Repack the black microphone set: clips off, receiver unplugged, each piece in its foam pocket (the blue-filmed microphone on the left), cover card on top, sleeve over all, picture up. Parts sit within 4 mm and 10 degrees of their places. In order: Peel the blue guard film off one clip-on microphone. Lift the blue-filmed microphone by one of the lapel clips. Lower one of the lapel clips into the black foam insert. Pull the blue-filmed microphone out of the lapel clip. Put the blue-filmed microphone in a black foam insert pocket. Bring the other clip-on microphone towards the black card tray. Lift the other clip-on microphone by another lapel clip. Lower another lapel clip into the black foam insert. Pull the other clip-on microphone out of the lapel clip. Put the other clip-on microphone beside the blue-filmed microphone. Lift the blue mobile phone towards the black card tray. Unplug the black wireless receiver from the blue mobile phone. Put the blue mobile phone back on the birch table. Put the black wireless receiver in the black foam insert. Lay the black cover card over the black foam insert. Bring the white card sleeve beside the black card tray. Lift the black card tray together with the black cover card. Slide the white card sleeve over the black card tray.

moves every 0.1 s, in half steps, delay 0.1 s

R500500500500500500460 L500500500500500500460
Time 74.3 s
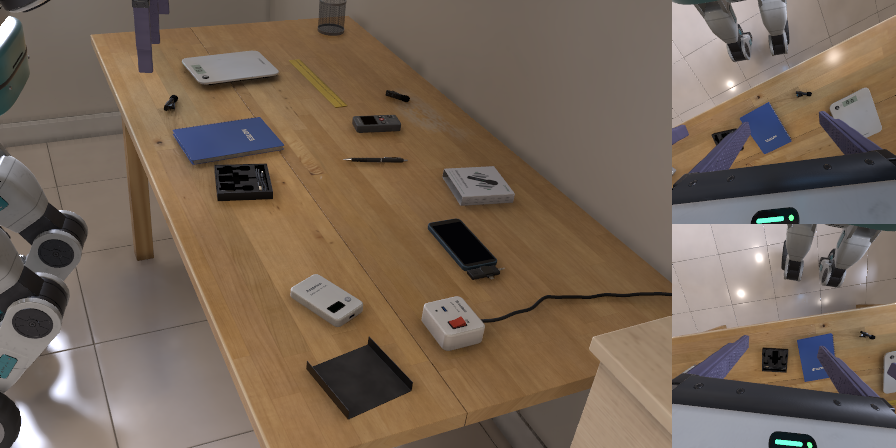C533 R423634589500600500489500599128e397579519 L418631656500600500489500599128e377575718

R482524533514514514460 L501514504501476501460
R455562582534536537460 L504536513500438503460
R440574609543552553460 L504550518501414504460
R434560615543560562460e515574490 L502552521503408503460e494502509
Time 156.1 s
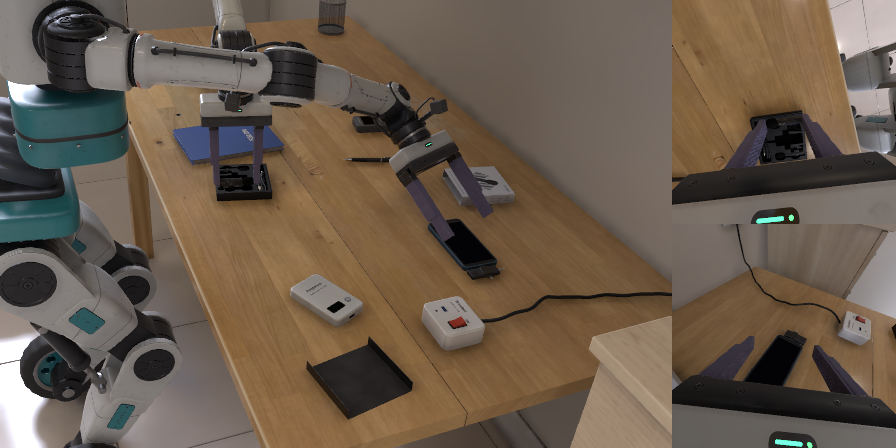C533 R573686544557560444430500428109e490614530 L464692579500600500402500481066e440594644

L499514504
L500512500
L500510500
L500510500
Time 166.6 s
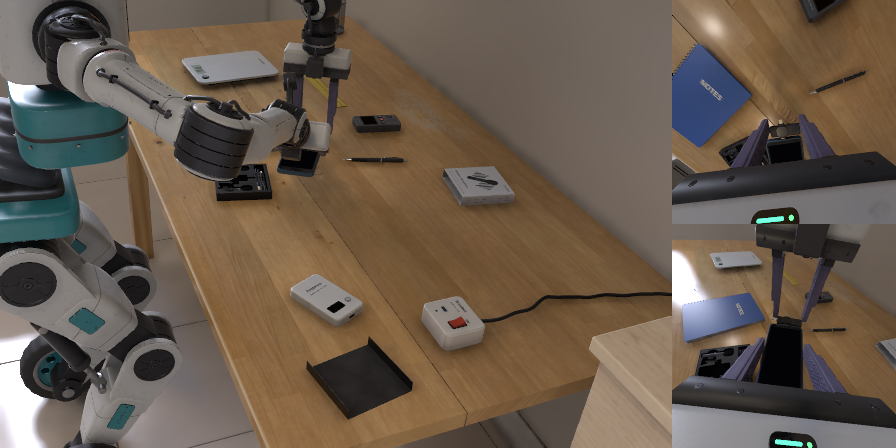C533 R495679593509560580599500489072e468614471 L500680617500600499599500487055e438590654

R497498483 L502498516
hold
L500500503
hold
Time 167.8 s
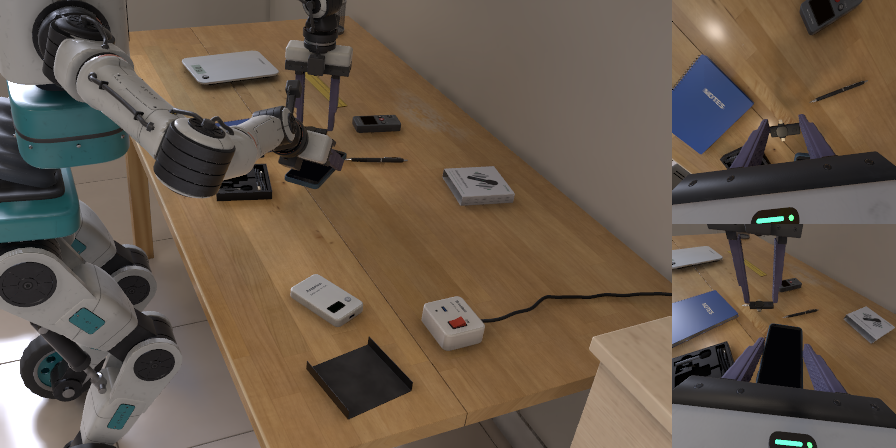C533 R508680584537561571589500454072e464618467 L500680621500600500599500487055e437590655

R580502458500566500500
R570500463503558500500
R547498476501538499500
R528498483501524499500
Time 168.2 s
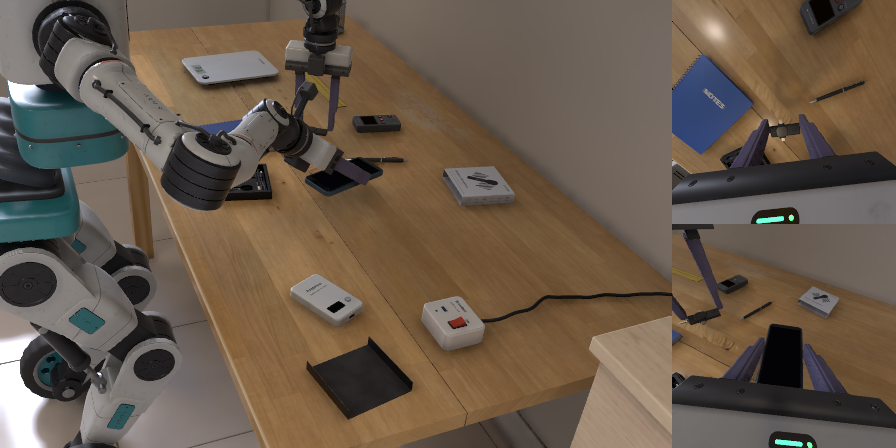C533 R522681577561560551564500423072e466624471 L500680621500600500599500487055e437590655

R523500486501520499500
R523502486500520500500
R521502487499520501500e514506517
R523500486500520500500
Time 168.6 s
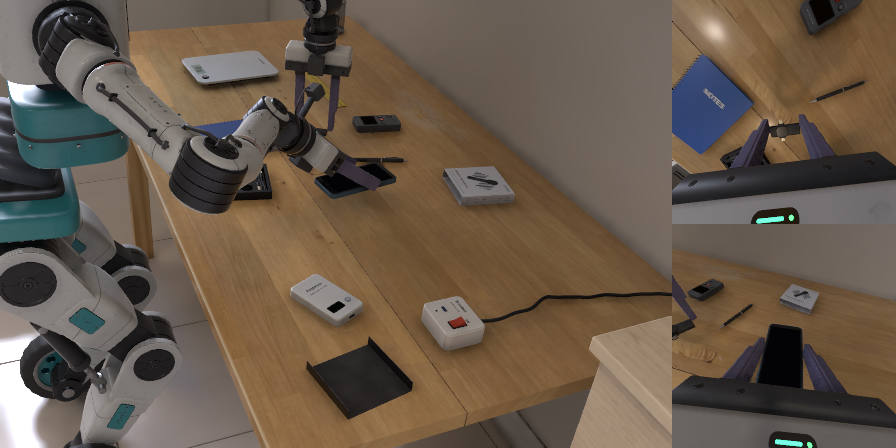C533 R526681574568560542552501415072e467626473 L500680621500600500599500487055e437590655

R521500487500520500500
R520502489499518501500e523486522
R532502481500528500500e540458537
R565502457499558499500e556466566
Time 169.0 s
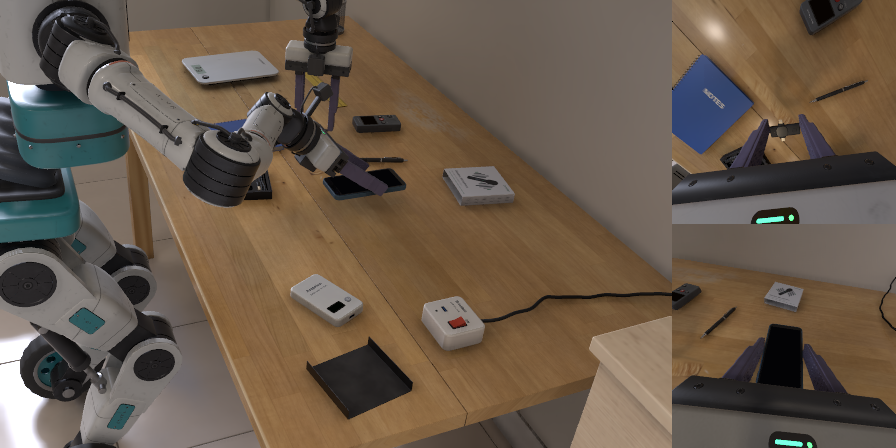C533 R533682571575560528535501406072e474623479 L500680621500600500599500487055e437590655

R590504437500582500500e559494594
R596506432500592500500e552516607
R587504434500590500500e542520611
R569506444499578501500e530514603
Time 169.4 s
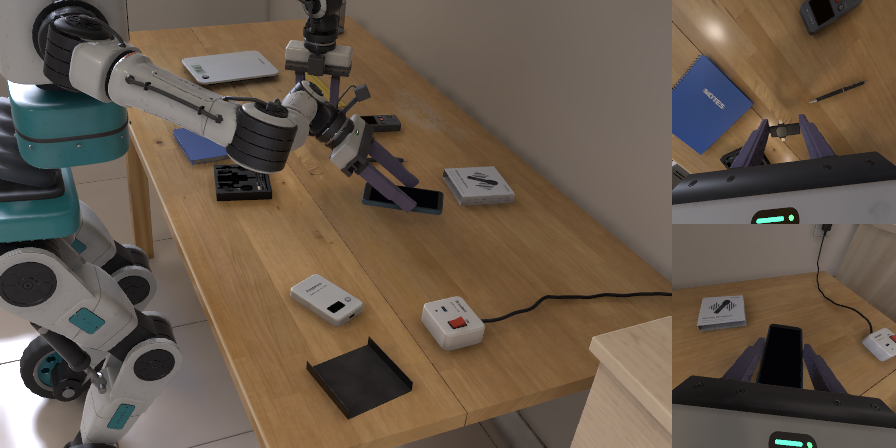C533 R553683557576560476470501405072e485624502 L500680621500600500599500487055e437590655

R558506453500568500500e523500599
R551508460500560500500e516494597 L496500496500510500500
R542512469500546500500e509500588 L486500486500530500500
R531520474501536501500 L476500479500546500500e494486503
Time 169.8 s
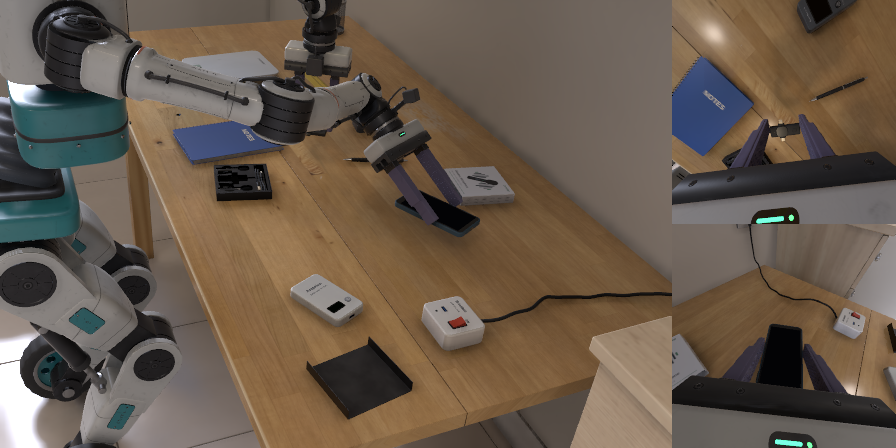C533 R565684548557560444431500428072e488624523 L499681619500600500597500477055e437589655

R528522477503532500500 L474498478500552500500
R520532483500526500500 L470500473500564500500
R510552493500514500500 L460502463500584500500
R503556497500504500500 L453500456500598500500
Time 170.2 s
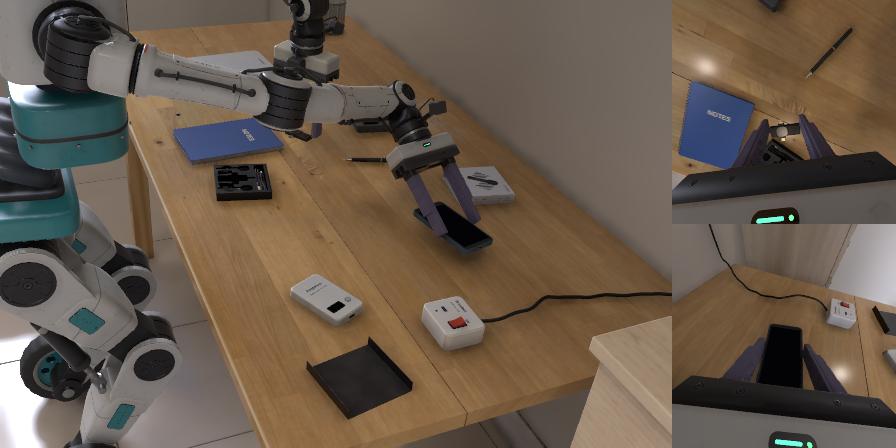C533 R570691544546560435418501443072e486629539 L492681613501600500573500431055e436587656

R499544499 L449500455500602500500
R497528500 L449500455499602501500
L449500455500604503500
R500504500 L449500455501604501500
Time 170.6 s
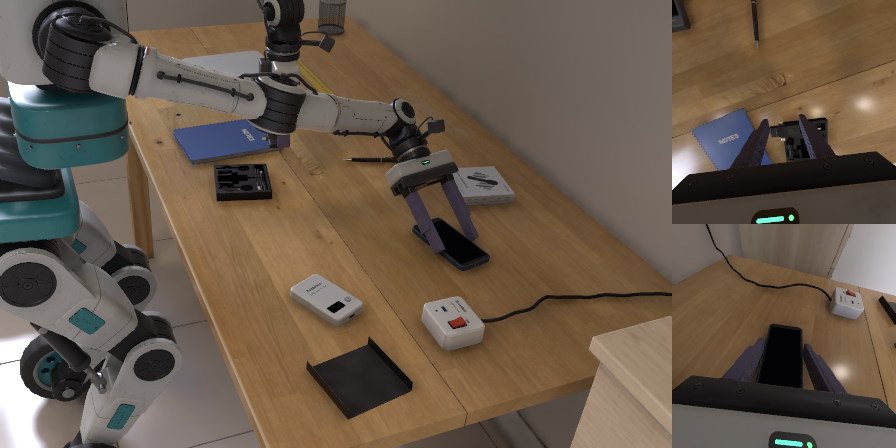C533 R569698544546560434418500443072e484632542 L481681603500600500502500400055e436587657

L449502455500604500500
L450502454499602501500e504502490
L452500455499602501500
L452504455500602500500
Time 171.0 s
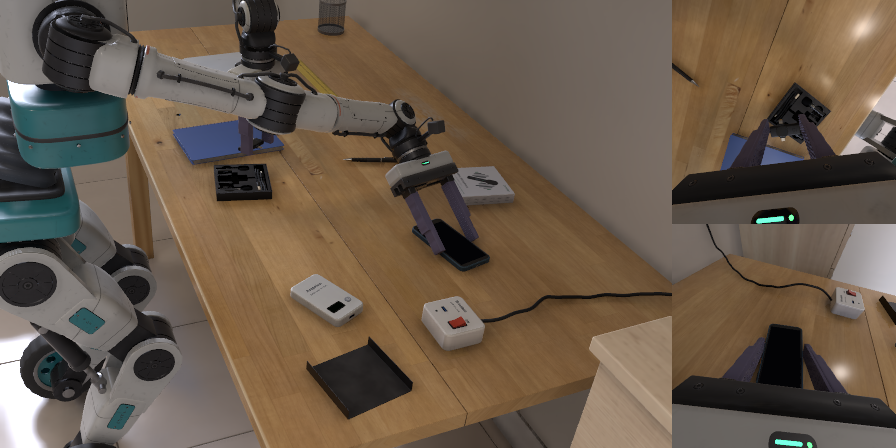C533 R570698544546560434418500443072e484632543 L470681592500600500430500429055e437588655

L452514458500598500500
L463530466501578501500
L479550482501544501500
R500502500501500501517 L493552493499516501500
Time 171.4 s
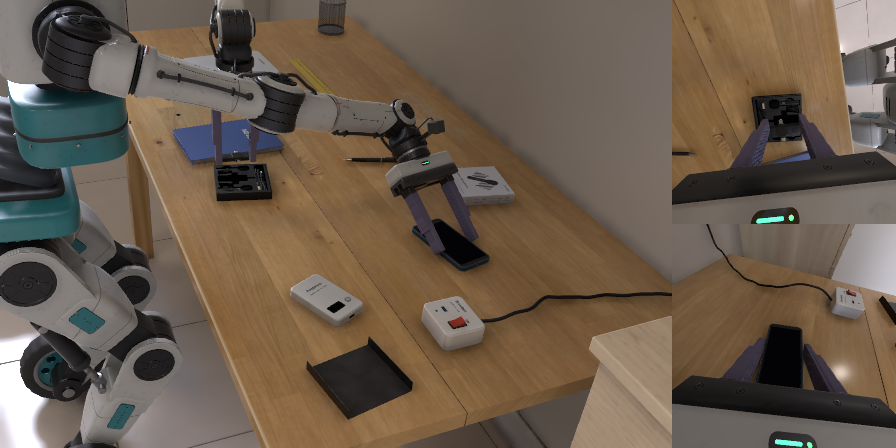C533 R569698544546560434418500443072e484632543 L462688585500600501402500478055e439593651

L499526499
L500506500
hold
hold
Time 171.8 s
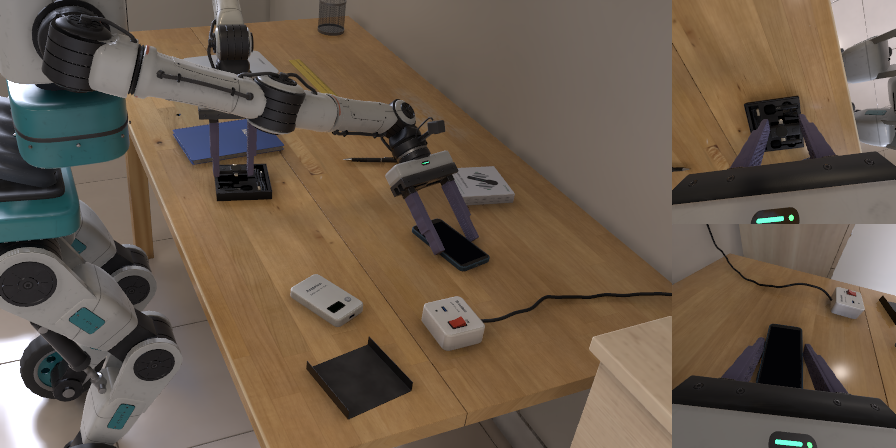C533 R569698544546560435418500443084e484632543 L462691585500600500402500480055e439595651

hold
hold
hold
L499510501506502500500
L499518501510502501500
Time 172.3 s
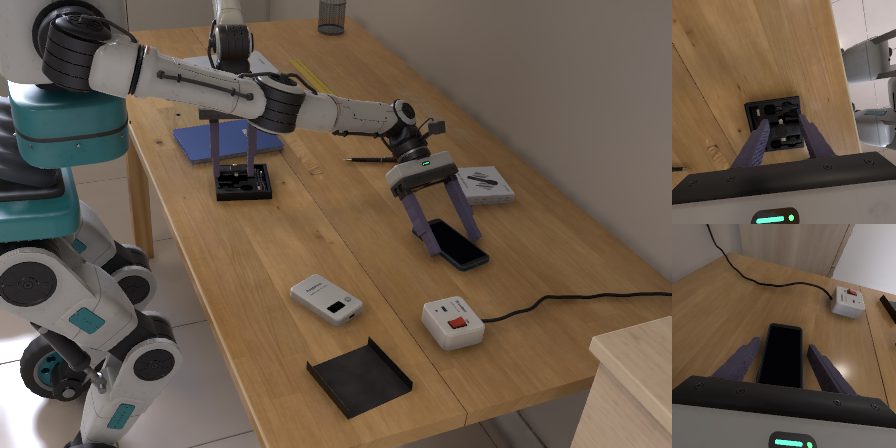C533 R569698544545561435418500443089e484632543 L461692585500600501402500480055e440596650

L500518500510500501500
L499516501507500501500
L499512501
L500506500
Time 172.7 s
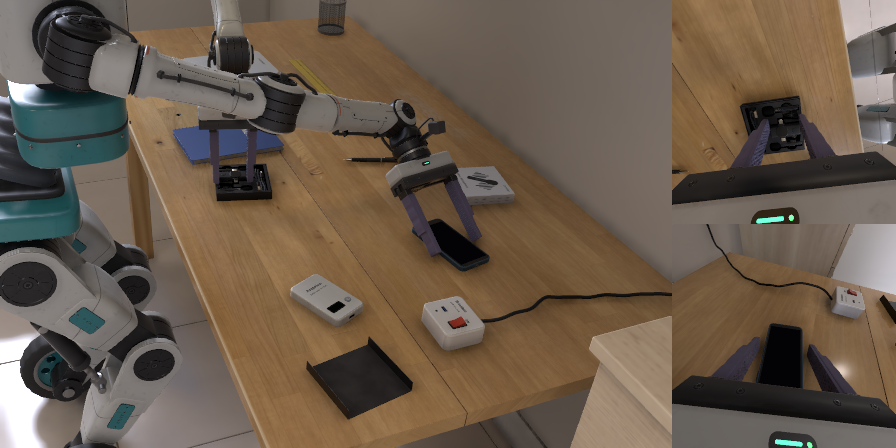C533 R569698544545561435418500443089e484632543 L461695585499600507402500481055e441597646

L501502499
L501502496497500500500
L500502497491500497500
L500500500489500497500
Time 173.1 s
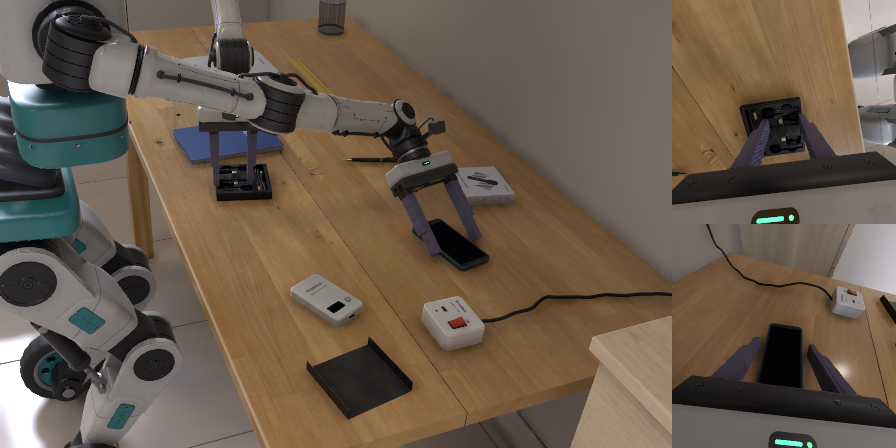C533 R569698544545561435418500443089e484632543 L461696585500600504402500481055e441598647

L500500500492500500500
L500500500497500500500
hold
hold
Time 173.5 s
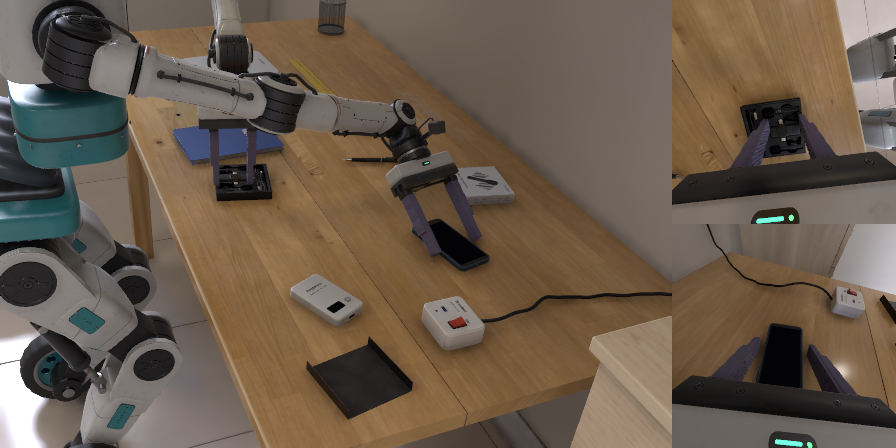C533 R569698544545561435418500443089e484632543 L461696585500600500402500481055e440598650

L500500500500500500513
hold
hold
hold
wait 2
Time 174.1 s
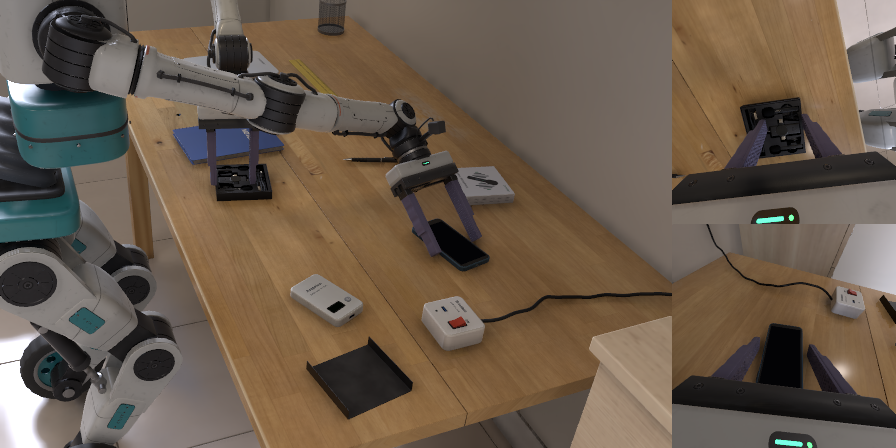C533 R569698544545561435418500443089e484632543 L461696585500600500402500481068e440598650

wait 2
R496480507 L500490500
R490456513 L500480500
R483426511500498500500 L500476500
R477414503500494503539 L500478500
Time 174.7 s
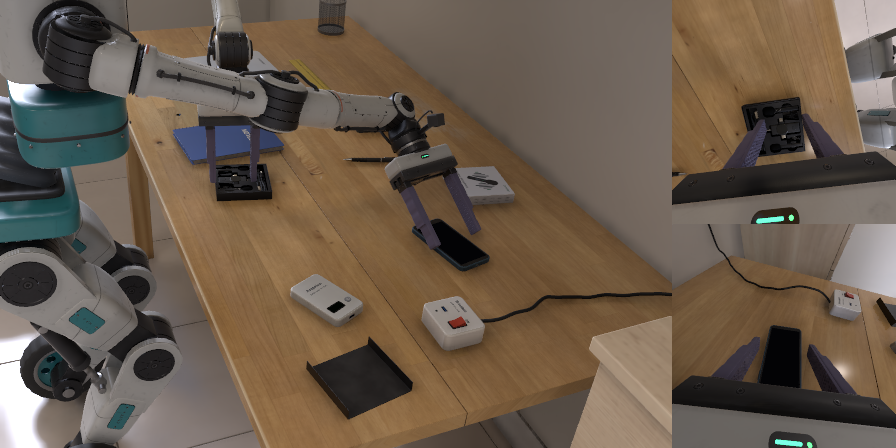C533 R568693545546561435418500443089e485630540 L461694585500600500402500481068e440597650

R473436476501486504500 L501474501497498500500
R470470451501478507500 L504470501493498499500
R467488437500474508500 L506470500491500497500
R460492424500468511500 L511474500482498493500
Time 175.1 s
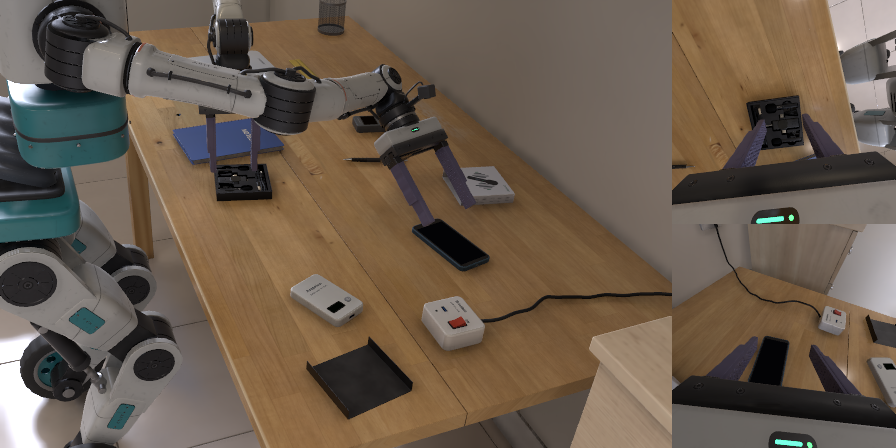C533 R562679539552563442427498432118e488620512 L462687585501600497402500480068e438593655

R453494408501460513500 L520476503467494487540
R448496399503456514500 L525480503460494486540e467510591
R447498397503456514500 L525482503457494486540
R446498399503458514500 L525482503457494486540
